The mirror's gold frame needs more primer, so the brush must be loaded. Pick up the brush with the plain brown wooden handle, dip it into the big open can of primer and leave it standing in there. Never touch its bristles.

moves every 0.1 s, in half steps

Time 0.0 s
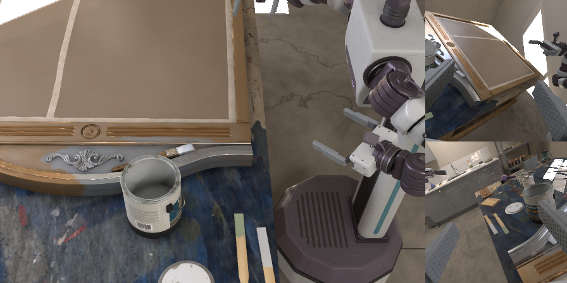C550 R528758595478513403404513524104e577797685 L567744471434520572568476569104e666771438

R502498501 L502498501
R494506493501502498500 L491502505502498496500
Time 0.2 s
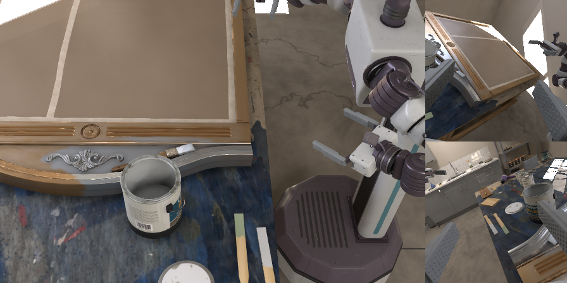C550 R528758595478513403404513524104e577797685 L567744471434520572568476569104e665771437

R482516481503508497495 L473508508505494489500
R464528467505514493500 L451516514510490482500
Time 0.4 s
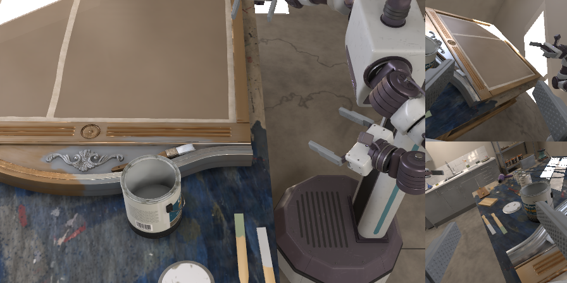C550 R527760594476514404404514526100e576797684 L565745472434522572566473570104e664770436

R451536457508518492493 L435522515513486475500
R440546448508520491500 L427526519514484471500
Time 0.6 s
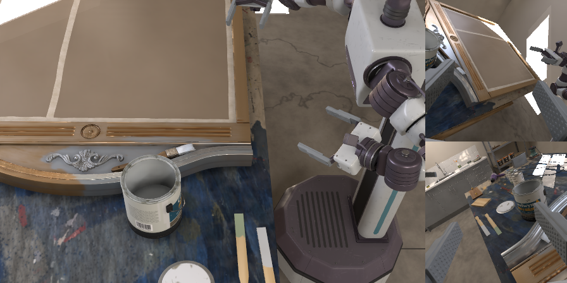C550 R520765588469518406407516533092e572798681 L556748474432525569559463572104e660768434

R433554443509524489491 L421528521515482470500
R428560439510526487500e445506450 L420528520515480470500
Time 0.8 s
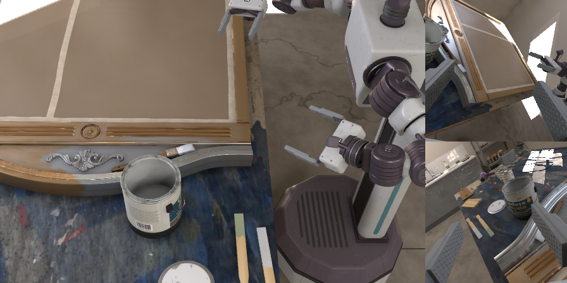C550 R513770582463522410411519541086e567799677 L548751476431529566550453573104e655765431

R427560436512528488491e444500448 L419528522516480468493
R425562437513528486500e442498442 L419526522516482468500
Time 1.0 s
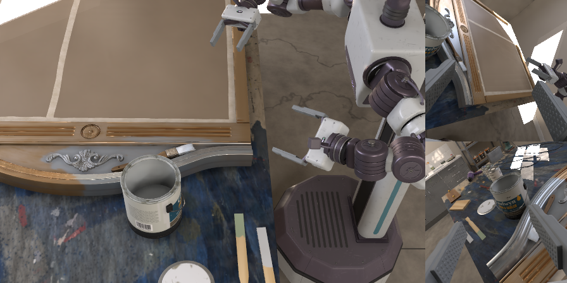C550 R505776575456527414416521550079e562799672 L540754478430533564539444573099e648762428

R425564437512528488491e444504432 L421526523516482468489
R424566439512526488500e446512422 L419528522515480470500
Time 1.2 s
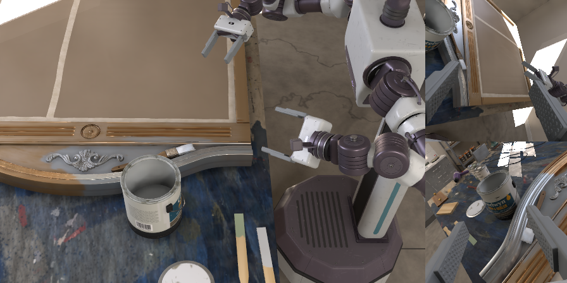C550 R497783569450533420422523558072e556800665 L532757480431538562528436571091e639759425

R426566440512526488491 L421528523515480470494
R428566441510526487500 L421528523516480468500
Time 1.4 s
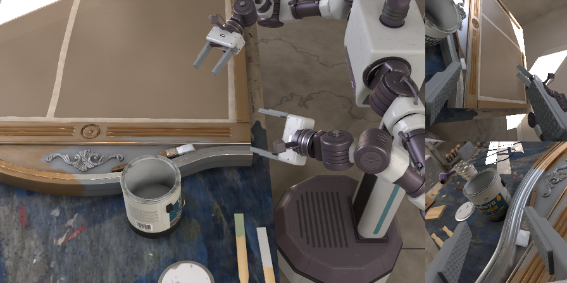C550 R491788564446537424426523563068e551801657 L525759481431541560520431570087e630756423

R429566443510526487491 L421526523516482468494
R429568443512526488500 L423526523513482469500
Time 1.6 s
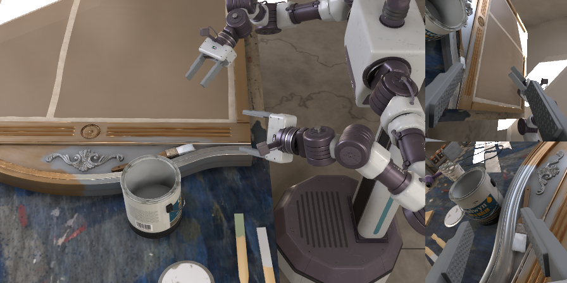C550 R482797557441543432435525572058e547802649 L515763484433546558504425566081e620754422

R428568445511526490491 L423526523513482469494
R430570446511526490500 L423526523515480470500
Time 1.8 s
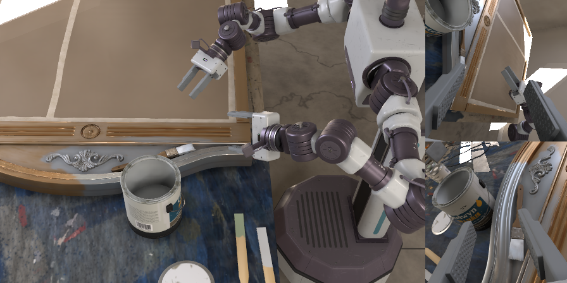C550 R475804551437548439442524578052e544803641 L507765486435551556492422562076e609752422

R429572448509524489494 L422526525516480468494
R431572448508522491500 L422528525516480468500e395482527
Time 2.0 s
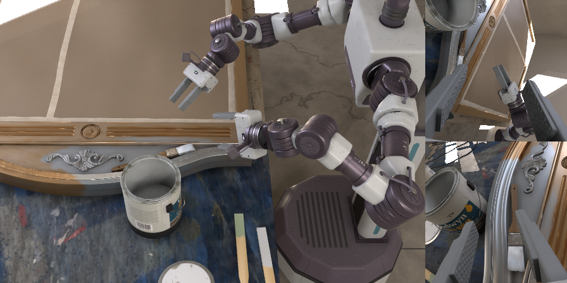C550 R467811545435553445449524583048e543804633 L499768488437555555479420556070e599751424

R432574451508522491500 L422528525513482469495
R436574455508520492500 L424524524513482469500
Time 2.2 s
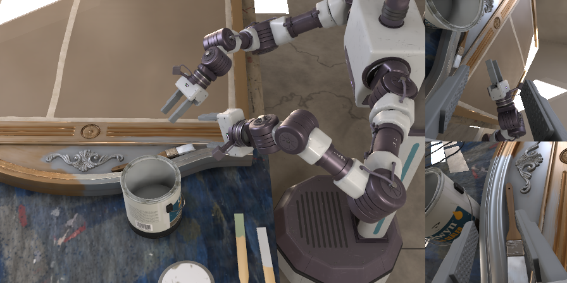C550 R462817541434556450454523586048e541804625 L493771490439558554470420552066e589749427

R441570460508518492500 L424524524515482470500
R448564469507516494500 L430524522514482471500
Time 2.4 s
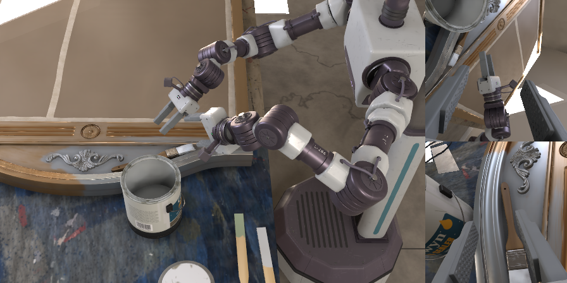C550 R454826536433560457462522590048e540803618 L483774493444563554455422544066e579748431

R457552477503512497500 L439522520513484475500
R475536487503508499500 L461512516507488483500
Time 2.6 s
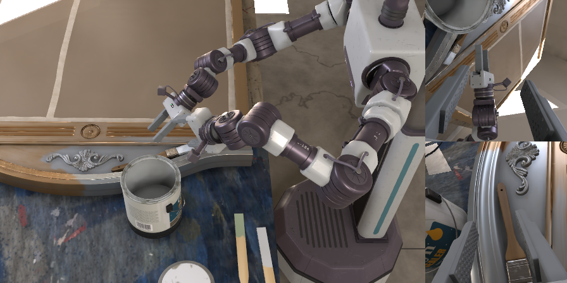C550 R450831533432561460465521591048e539801613 L477777494446565554446425538066e572747435

R491516496 L483502510503494493500
hold
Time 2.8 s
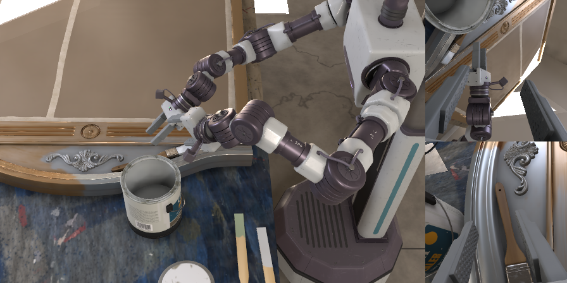C550 R449833533432562461466520592048e539801612 L475777495447566553444425537066e569747437

hold
L504498502
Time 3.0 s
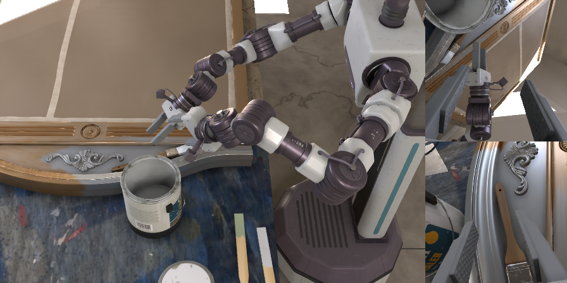C550 R449832533431562461466520592048e539801612 L476776495447566553444425537066e569747437

hold
hold
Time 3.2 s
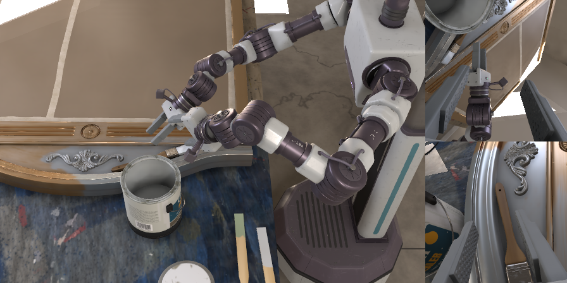C550 R449832533431562461466520592048e539801612 L475777495447566553445425537066e569747437

L503498503
R503496503 L505496504
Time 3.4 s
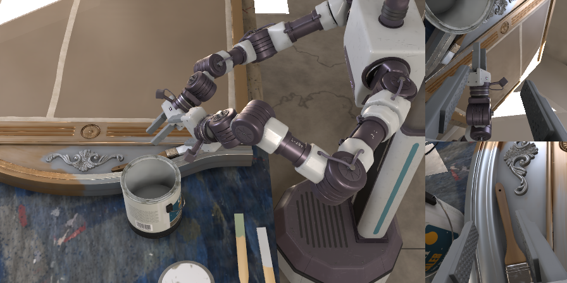C550 R449832533431562461466520592048e539801612 L476777495447566553445425537066e569747437

hold
hold
hold
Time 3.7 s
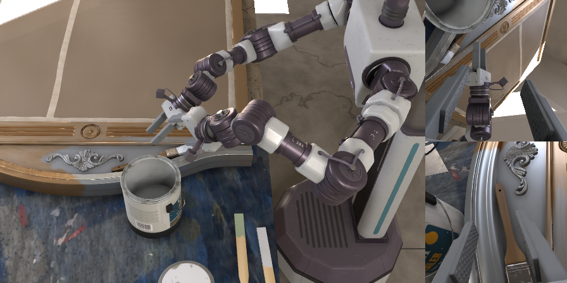C550 R449832533431562461466520592048e539801612 L476777495447566553445425537066e569747436

R498516499500498496482
R494536498501498492500
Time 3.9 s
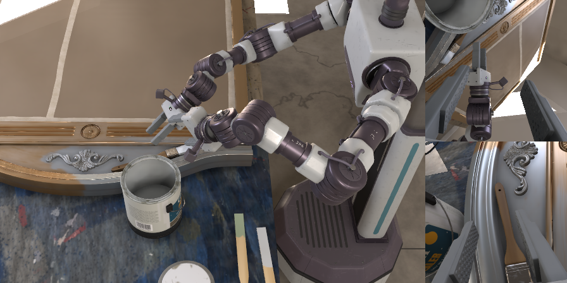C550 R449833533432562461466521592048e539801611 L476777495447566553445425537066e569747437

R493552495504496491500
R495558496504496491500
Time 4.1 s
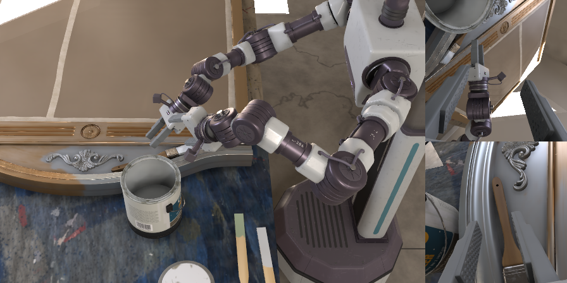C550 R448839532435565461466521592035e538800609 L476777495447566553445425537066e569747437

R498560495503496493500
R500556496502498494500
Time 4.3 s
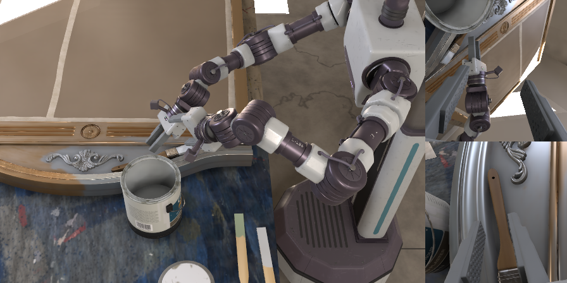C550 R447845532437567461465521591030e538799606 L476777495447566553445425537066e569747437

R504548495502498496500
R504540495
